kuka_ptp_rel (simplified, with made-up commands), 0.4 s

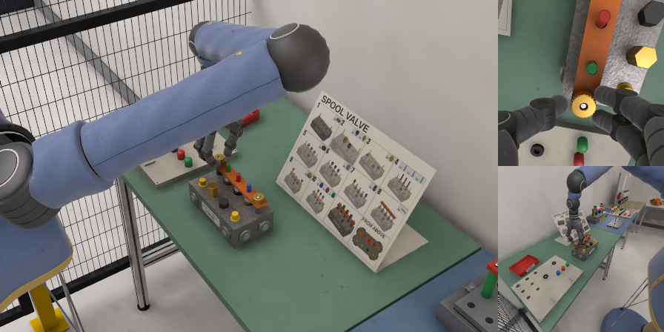R joints 118 31 -118 122 -67 14 -4, 641 -117 115, 0 0 -100, -100 -2 0, 28, tips 0 -26 176, 15 24 178, -15 25 178. Torso joints 671. Base. Camera -191 -1191 1174, 51 59 -63, 75 -66 0

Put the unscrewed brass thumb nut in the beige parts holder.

GRIP(17.9)
SET_thumb({thumb_x 0.0, thumb_y 3.0, thumb_z 0.1})
SET_index({index_x 0.0, index_y -2.8, index_z 0.1})
SET_middle({middle_x 0.0, middle_y -2.6, middle_z 0.2})
